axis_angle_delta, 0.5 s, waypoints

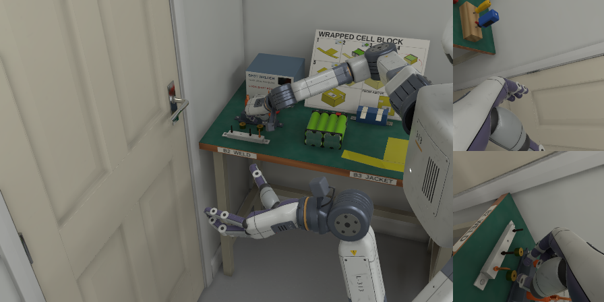R 399 -686 87, -18 -49 -85, 89 -45 7, 6, tips 15 31 125, 15 61 125, 6 44 74, -10 40 66, -21 39 60. L 559 103 447, 53 -84 8, -78 -45 44, 96, tips 15 12 123, 21 -106 124, 4 -106 125, -13 -107 122, -28 -104 102. Camera 607 836 1073, -5 -81 -59, -99 10 -6

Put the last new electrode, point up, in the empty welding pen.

right position: 0.1 0.3 -4.2; rotation: -0.19 0.96 0.20 4.9; gripper: 0.6; thumb: 0.0 0.0 0.0; index: 0.0 0.0 0.0; middle: 0.0 0.0 0.0; ring: 0.0 0.0 -0.1; little: 0.0 0.0 0.0
left position: 0.0 0.0 0.0
